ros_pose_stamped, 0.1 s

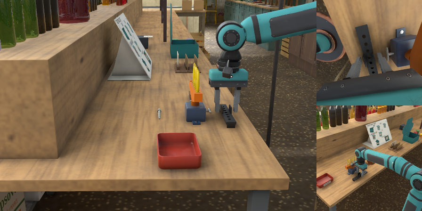R 563 31 923, 0 0 -100, 98 19 0, 46. Camera 575 1139 1290, 17 -93 -31, -98 -18 -1
pose: {position: {x: 0.5626, y: 0.0306, z: 0.9233}, orientation: {x: -0.638, y: -0.770, z: -0.001, w: 0.000}}
gripper: {position: 0.0462}

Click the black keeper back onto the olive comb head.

pose: {position: {x: 0.5628, y: 0.0306, z: 0.9235}, orientation: {x: -0.638, y: -0.770, z: -0.001, w: 0.000}}
gripper: {position: 0.0062}
